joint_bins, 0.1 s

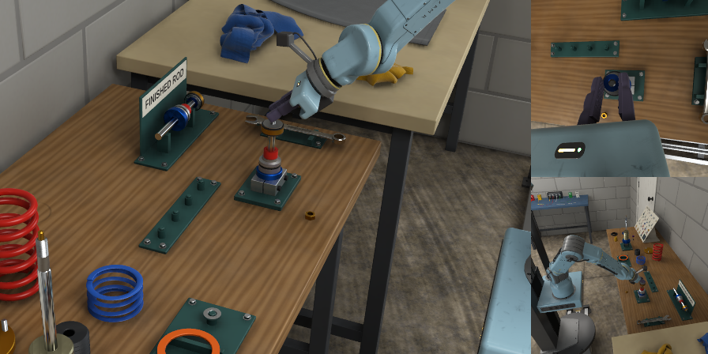R joints 56 40 48 119 10 -12 138, 609 -125 164, 73 14 -66, 20 -98 1, 22. Torso joints 448. Camera 197 1211 860, 26 -82 -51, -94 -33 6

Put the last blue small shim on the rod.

125 128 124 128 117 126 141 0 128
